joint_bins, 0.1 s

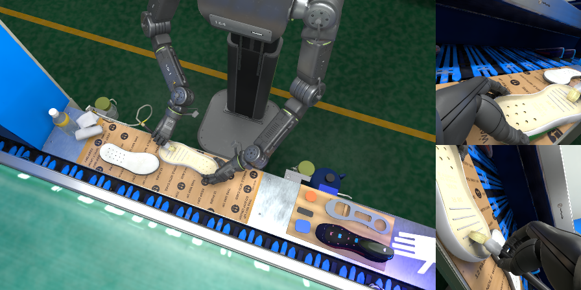R joints -6 29 -41 102 -43 -58 53, 417 -208 65, 30 -43 -85, 95 15 26, 10, tips 13 28 105, 18 52 105, 4 50 105, -11 47 102, -23 47 92. L joints 8 11 -29 67 80 -31 -17, 449 3 26, -13 -75 -65, -98 18 -1, 70, tips 13 2 105, 18 -79 106, 4 -81 106, -10 -80 102, -24 -79 90. Torso joints 853. Base. Camera 781 188 1252, -33 -14 -93, -34 94 -2

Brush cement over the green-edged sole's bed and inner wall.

126 131 129 131 130 128 126 0 128 128 128 128 128 128 128 128 128 128 128 128 128 128 128 128 128 128 128 128 128 128 175 128 128 128 128 128 128 128 128 128 128 128 128 128 128 128 128 128 128 128
